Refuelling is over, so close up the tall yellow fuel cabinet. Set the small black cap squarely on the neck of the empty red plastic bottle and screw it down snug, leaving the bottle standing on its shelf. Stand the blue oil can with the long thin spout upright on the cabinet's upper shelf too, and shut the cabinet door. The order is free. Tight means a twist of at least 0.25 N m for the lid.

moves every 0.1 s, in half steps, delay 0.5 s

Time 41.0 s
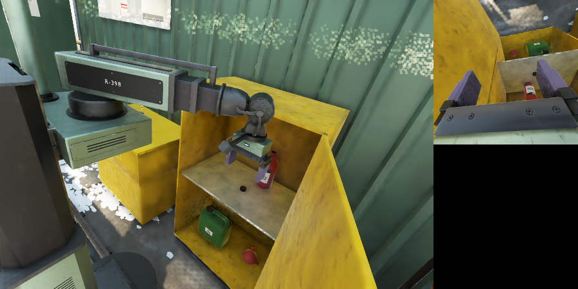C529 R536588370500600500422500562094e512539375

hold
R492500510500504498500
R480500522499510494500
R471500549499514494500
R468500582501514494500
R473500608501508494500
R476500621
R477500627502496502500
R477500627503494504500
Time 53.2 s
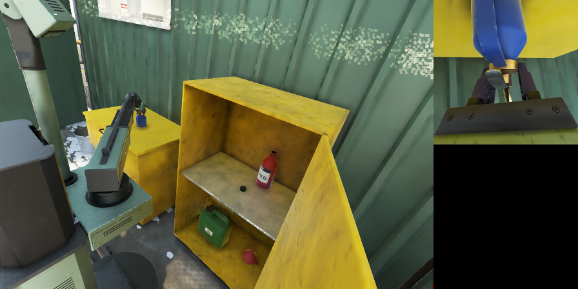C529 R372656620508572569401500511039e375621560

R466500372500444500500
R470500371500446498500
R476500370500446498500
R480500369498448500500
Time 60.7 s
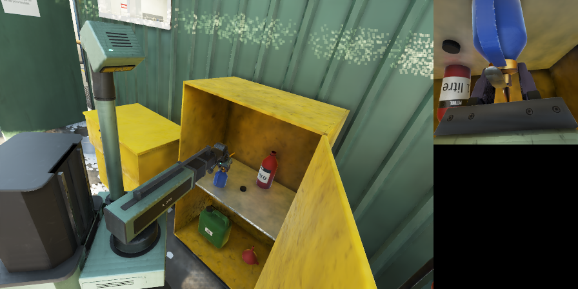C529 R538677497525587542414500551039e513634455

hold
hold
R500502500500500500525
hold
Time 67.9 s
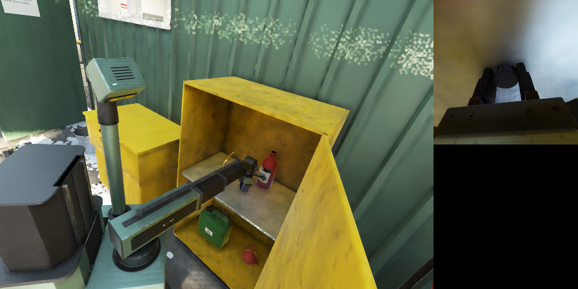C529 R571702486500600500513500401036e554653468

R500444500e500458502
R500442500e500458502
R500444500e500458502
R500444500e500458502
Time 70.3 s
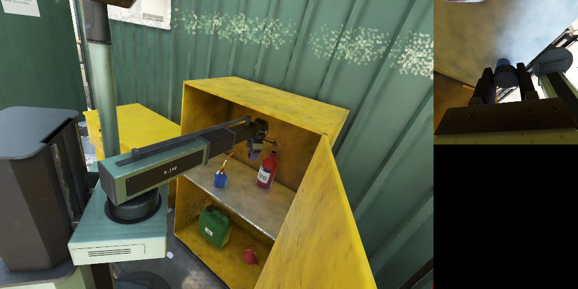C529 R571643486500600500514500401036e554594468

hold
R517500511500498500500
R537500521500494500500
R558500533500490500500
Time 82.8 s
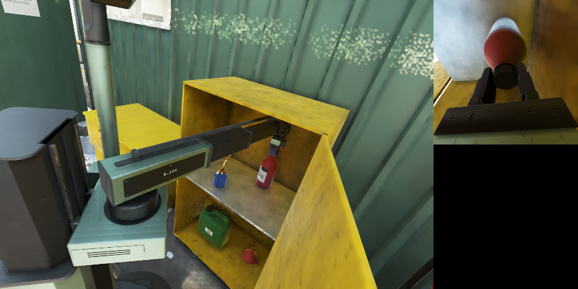C529 R606646504501600501553499585036e588597487

R503506504498548502500
hold
hold
hold
R503506504500500500500
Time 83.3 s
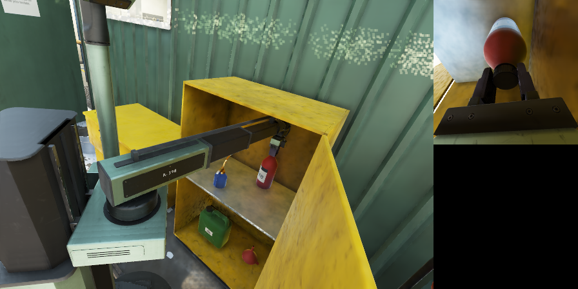C529 R606646504501600500566499575036e588598487

hold
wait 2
R503506504500500500540
R503506504500500500540
R503506504498500500540
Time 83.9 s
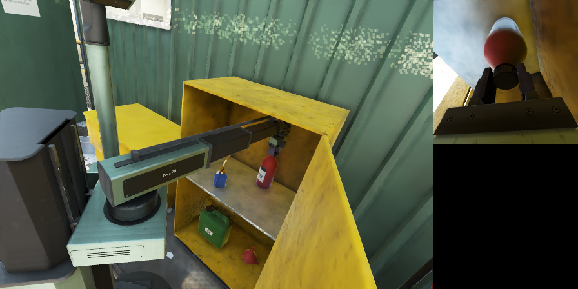C529 R606646504501600500576499566036e588598487

R503506504500500500540
R503504504500500500540
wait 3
R503498493502500500500
R511500483507498494500
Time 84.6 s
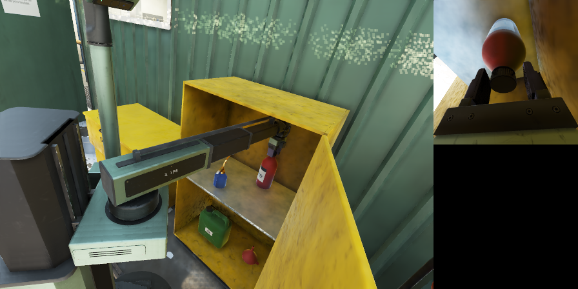C529 R606647505501600500575500566069e588598488

R518498470512494487500
R524496456515488483500
R527494443518484480500
R525488434523480475500
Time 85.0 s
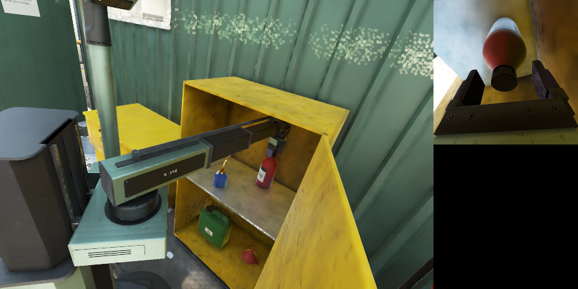C529 R606646504501600500575499566080e588598487

R517484425525480472500
R506480419523480475500
R493480418522484477500
R481480416521488481500
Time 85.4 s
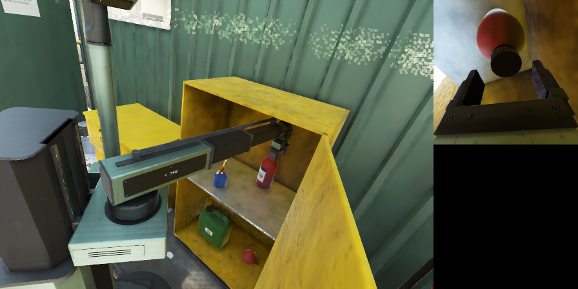C529 R611646495512599512569483571080e586598473

R468482415520492488500
R458482413521496494500
R449484412520502500500
R441486410520508506500
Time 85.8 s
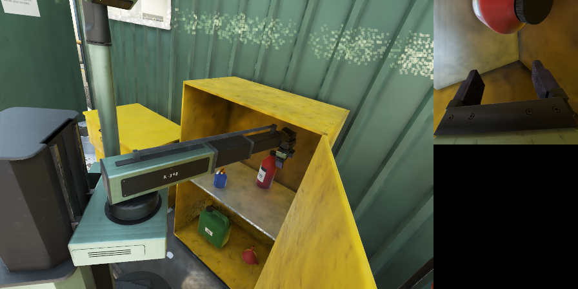C529 R613642478527591533552458574080e579598448

R436490407521516514500
R434492405523524522500
R433492403522534530500
R435494399524544540500
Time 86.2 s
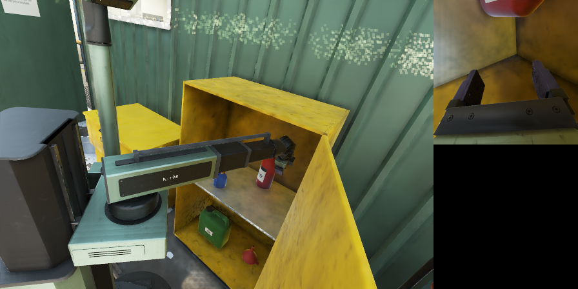C529 R604638458531582547547443568080e567598423

R440496398528554545500
R449498400529564551500
R458498404528568556500
R468498413526568556500
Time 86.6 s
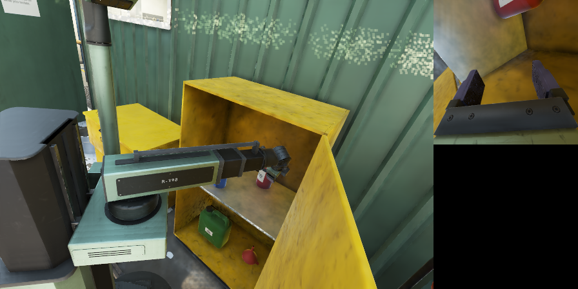C529 R589635437528578556567442547080e552598400

R477498427522560549500
R485498448516546538500
R491500467509530525500
R497502486504514511500
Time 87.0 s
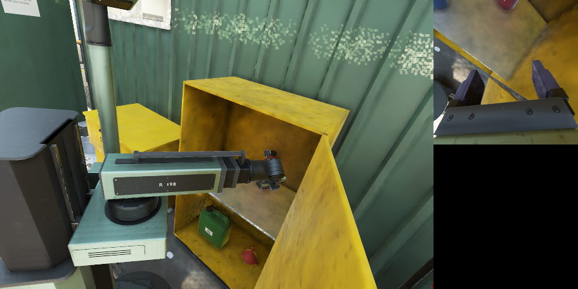C529 R577634415527575561595468498080e540598380

hold
hold
hold
hold
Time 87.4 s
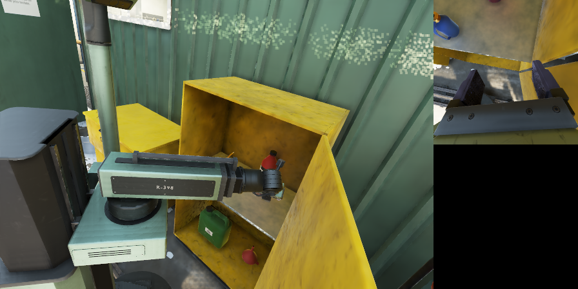C529 R573634403527574561592498461080e535597370

hold
R500496500
R500490500e502490500
R500482500e502482500
R500474500e502474500
R500466500e502466500
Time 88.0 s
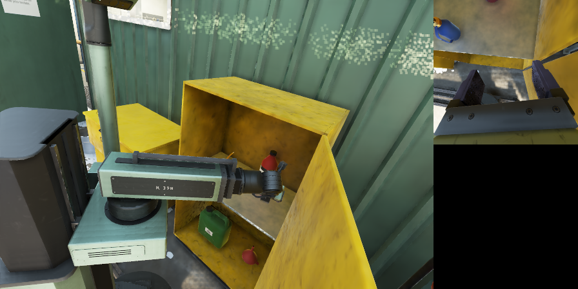C529 R573634402527574561592500460080e535598370

R500458500e502462500
R500452500e500458498
R500446500e499456496
R500446500e499458496
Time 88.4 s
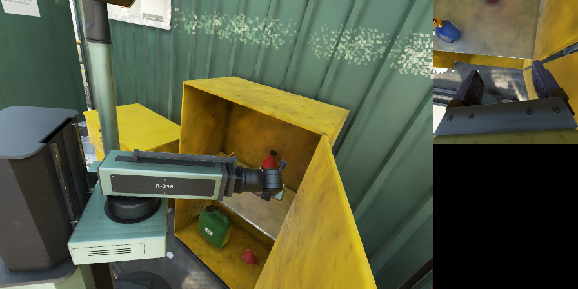C529 R573631402527574561592500460080e535594370

R500448500e500458498
R500448500e502458498
R500448500e502458500
R500450500e502458500
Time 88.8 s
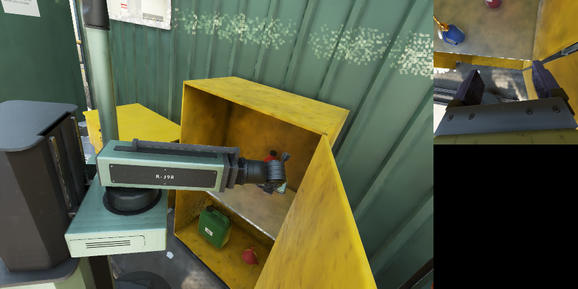C529 R573622402527574562592500460080e535584369

R500450500e502458500
R500450500e502458500
R500450500e502458500
R500450500e502458500
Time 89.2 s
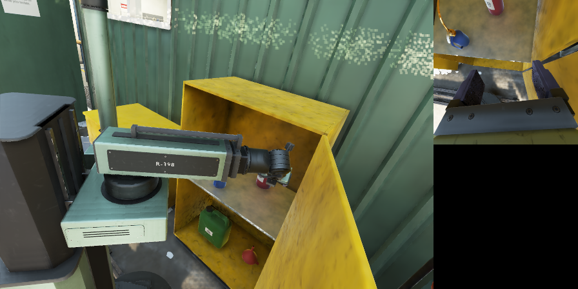C529 R573611402528573562592500460080e535574369

R500450500e502458500
R500450500e502458500
R500450500e502458500
R500450500e502458500
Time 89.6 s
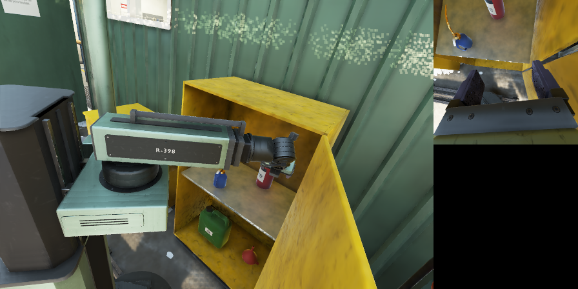C529 R573601402528573562592500460080e535564369

R500446500e500458498
R500448500e500458498
R500450500e502458500
R500450502e502458500
